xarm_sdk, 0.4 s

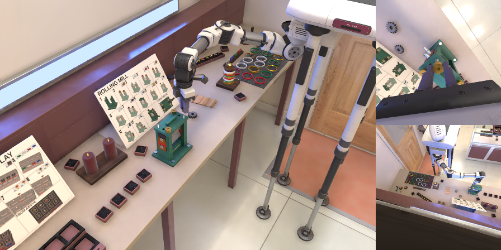R 455 593 238, 0 0 -100, -87 49 0, 23. Base. Camera -190 1481 1110, 43 -61 -66, -82 -58 0
arm.set_servo_cartesian([455.2, 592.8, 238.4, -179.8, 0.0, -119.4])
arm.set_gripper_position(181)
base.move(0.0, 0.0, 0.0)

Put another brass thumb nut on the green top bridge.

arm.set_servo_cartesian([459.9, 592.1, 220.6, -179.8, 0.0, -107.7])
arm.set_gripper_position(4)
base.move(-0.1, 0.1, 0.0)
